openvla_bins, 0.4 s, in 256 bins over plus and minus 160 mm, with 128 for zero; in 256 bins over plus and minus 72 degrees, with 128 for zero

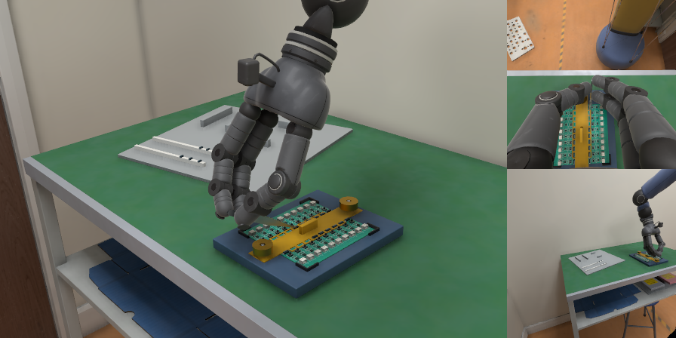R -13 43 704, -40 91 7, -60 -32 74, 0, tips 0 -11 177, 15 10 178, -15 10 178. Camera 1189, -5 -91 -41

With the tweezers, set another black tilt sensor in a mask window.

125 121 129 128 128 127 0 128 127 128 128 128 128 128 129 129
